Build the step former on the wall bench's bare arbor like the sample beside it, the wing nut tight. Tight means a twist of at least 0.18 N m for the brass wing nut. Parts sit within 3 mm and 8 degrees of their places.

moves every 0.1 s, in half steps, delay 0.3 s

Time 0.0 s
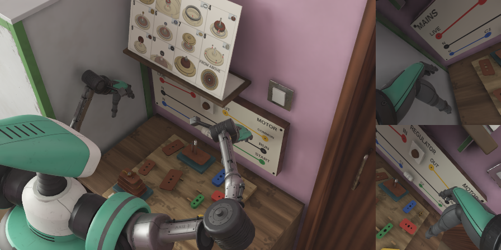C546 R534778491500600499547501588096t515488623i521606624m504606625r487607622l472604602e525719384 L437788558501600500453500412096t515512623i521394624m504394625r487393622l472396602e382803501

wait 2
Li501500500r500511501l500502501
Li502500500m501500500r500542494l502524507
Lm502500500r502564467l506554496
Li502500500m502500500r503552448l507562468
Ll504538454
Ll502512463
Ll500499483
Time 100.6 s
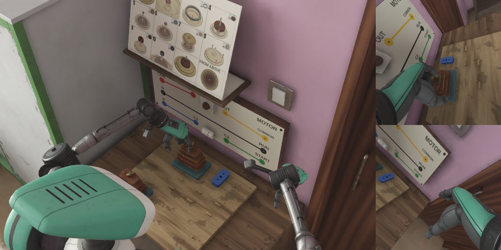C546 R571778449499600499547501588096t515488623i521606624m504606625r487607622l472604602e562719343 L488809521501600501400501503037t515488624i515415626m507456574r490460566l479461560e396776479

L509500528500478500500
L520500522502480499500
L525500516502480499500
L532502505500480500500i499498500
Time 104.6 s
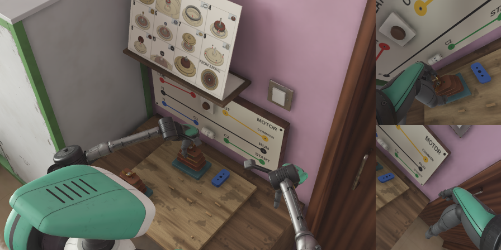C546 R571778449500600499547501588096t515488623i521606624m504606625r487607622l472604602e562719343 L502810519501600500451500413036t515488624i514416625m507456574r490460566l479461560e407777478

L488500469500480500500i501504500
L479500476500482500500
L473500485500482500500i500505500
L472500497500480503500
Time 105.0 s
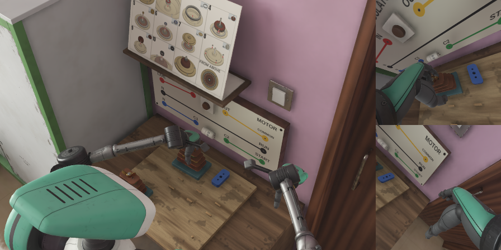C546 R571778449500600499547501588096t515488623i521606624m504606625r487607622l472604602e562719343 L502810512501600500464501407037t515488624i516416625m507456574r490460566l479461560e408778478

L472500507500480503500i500504500
L477500516500480500500i499503500
L481500525500480500500
L491500530498480501500i499500500
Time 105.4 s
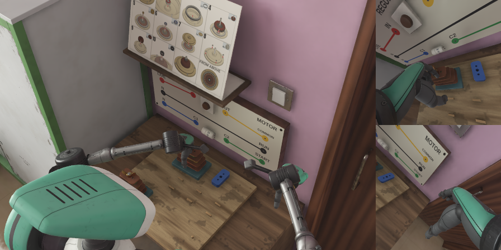C546 R571778449500600499547501588096t515488623i521606624m504606625r487607622l472604602e562719343 L497810511501600500477500403035t515488624i516420625m507456574r490460566l479461560e406779478

L502500532498480501500i499498500
L512502531500480500500i499497500
L522502528500480500500i499496500
L530502522500480500500i499495500
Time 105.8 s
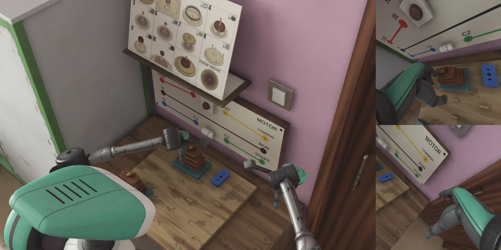C546 R571778449500600499547501588096t515488623i521606624m504606625r487607622l472604602e562719343 L495810516501600500491500400033t515488624i516423625m507456574r490460566l479461560e409778477

L535502513500480500500i499495500
L531500507502480499500i500495499e551484493
L515498509502478499500
L500496513500476500500i501498500
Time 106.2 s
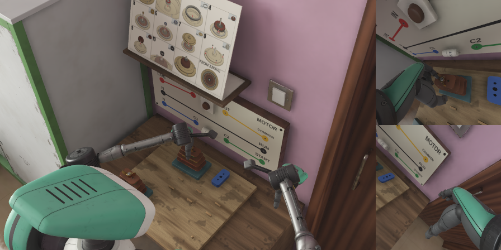C546 R571778449500600499547501588096t515488623i521606624m504606625r487607622l472604602e562719343 L501810521501600500508499400035t515488624i514419625m507456574r490460566l479461560e419777476

L495498514500476500500i501500500
L493498511500482500500i501502501
L497498505500490500500
hold
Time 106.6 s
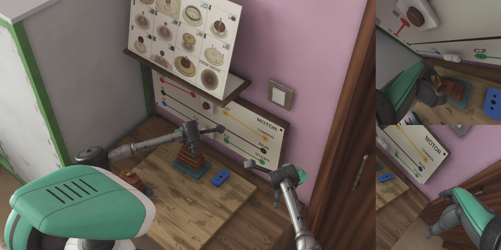C546 R571778449500600499547501588096t515488623i521606624m504606625r487607622l472604602e562719343 L502810523501600500523499403036t515488624i515416625m507456574r490460566l479461560e425774475

Li500501500
hold
L500500500500496500500t500495500i500505500
L500500500500484500500t500490500i500510500
L500500500500478500500t500489500i500512500
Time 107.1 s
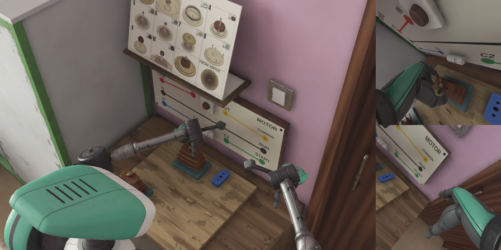C546 R571778449500600499547501588096t515488623i521606624m504606625r487607622l472604602e562719343 L502810524501600500527499404035t515488624i515418625m507456574r490460566l479461560e426774474

L500500500501478502500t500493500i500507500
L499498498501482502500t500491499i501510498m500500499r500500499l500500499
L499498498t500501500i500502500m500501500r499500500l500501500
L500500500500500500500t499498500i499502500r499500500
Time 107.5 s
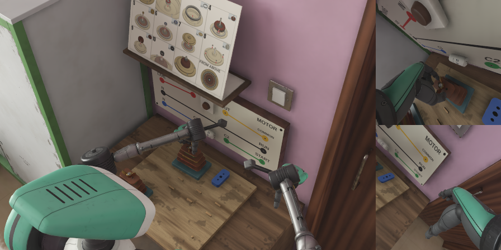C546 R571778449500600499547501588096t515488623i521606624m504606625r487607622l472604602e562719343 L502810524501600500541500409019t515477624i515430626m507456574r490460566l479461560e431773473

L500500500500504500500t501487497i501513497m500500499r500500499l500500499
L500500500500508500500t500500501i499500500m500500501r501500500l501500500
L500500500500512500500t500496499i500504499m499500500
L500500497499520498500t499506501i499493501m500500501r500500501
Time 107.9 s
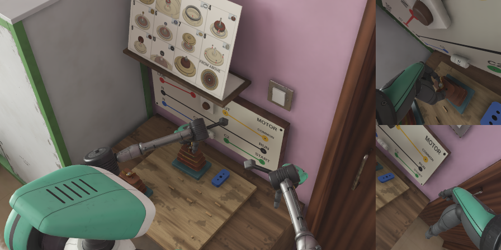C546 R571778449500600499547501588096t515488623i521606624m504606625r487607622l472604602e562719343 L502810524500600500542500409011t515473624i515435625m507457574r490460566l478461559e432773473

L499498498500528500500i500494501
L498498501500534500500t500503501
L498500501500536500500i500498501
L499500498499536498500i500501500
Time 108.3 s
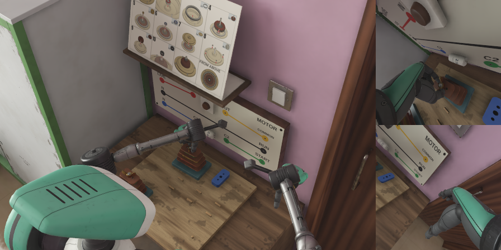C546 R571778449500600499547501588096t515488623i521606624m504606625r487607622l472604602e562719343 L502810524500600500526500404014t515473624i515432625m507457574r490460566l479461559e427774474

L499500498500536500500e461500512
L500498500500538500500
L500498500500538500500i500503500
L500500500499536498500
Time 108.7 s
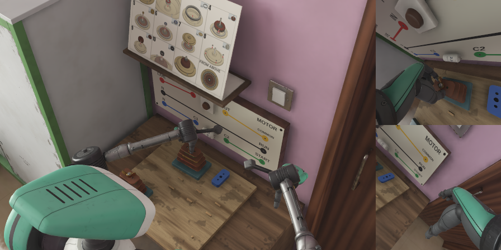C546 R571778449500600499547501588096t515488623i521606624m504606625r487607622l472604602e562719343 L501810524501600500503500400015t516474625i515431626m507457574r490460566l479461559e420775476

L500500500499536498500t499499500
L500500500500536500500i501503499
L500500500500536500500
L500500500500536500500i500503499
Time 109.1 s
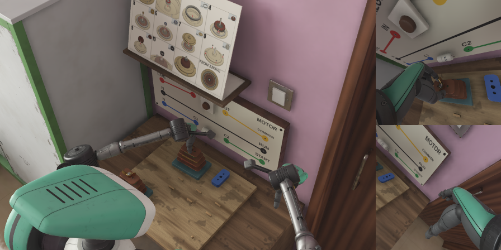C546 R571778449500600499547501588096t515488623i521606624m504606625r487607622l472604602e562719343 L501810524501600500477500403015t516474625i515432626m507457574r490460566l479461559e413776478

L500498500499538498500t498499499i500503499
L500498500500538497500
L500498500502536499500
L499498498500536500500t498498500i501503500
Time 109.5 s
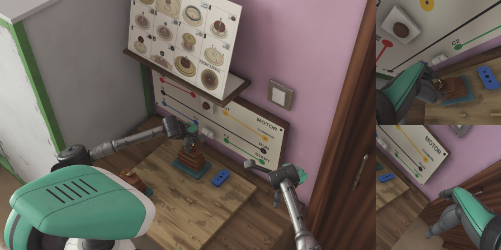C546 R571778449500600499547501588096t515488623i521606624m504606625r487607622l472604602e562719343 L501810524500600500452500412015t516474625i515432625m507457574r490460566l479461559e408776478

L500498500500536500500t499496499i501504499e485492504
L500498500500538500500t500490498i502510498m500500498r500499498l500499498
L500498500500538500500t500485496i502514496m500500497r500500497l500500497
L500498500499538498500t499487497i502512497m500500497
